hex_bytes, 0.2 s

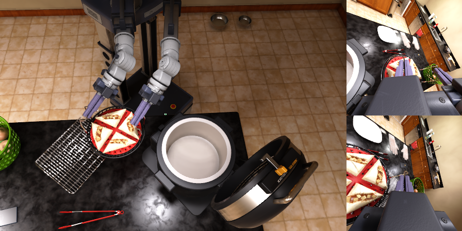R -282 894 475, -58 53 -62, -73 -68 11, 3. L -108 896 447, -52 53 -67, -78 -62 11, 3. Camera 1299, 3 88 47, 100 -4 0

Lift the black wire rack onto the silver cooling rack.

6949A78BB72D6E78D0FFF7539D896D71470D8DDFEB
